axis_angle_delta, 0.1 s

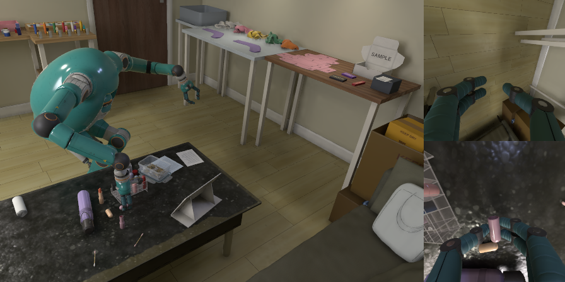R 434 -527 459, 0 1 -100, 57 -82 -1, 15, tips 0 -16 145, 12 16 146, -12 17 146. L 560 413 575, 47 19 -86, 67 56 48, 27, tips 0 23 145, 12 -21 146, -12 -21 146. Base. Camera 896 -1522 1438, -9 85 -51, 99 14 6

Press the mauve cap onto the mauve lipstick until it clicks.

right position: 0.1 0.1 -1.1; rotation: 0.69 -0.70 -0.18 0.2; gripper: 0.0; thumb: 0.0 0.9 -0.3; index: 0.0 -0.7 -0.2; middle: 0.0 -0.6 -0.2
left position: 0.0 0.0 0.0; gripper: 2.8; thumb: 0.0 0.1 -0.1; index: 0.0 0.0 0.0; middle: 0.0 0.0 0.0
base: 0.0 0.0 0.0
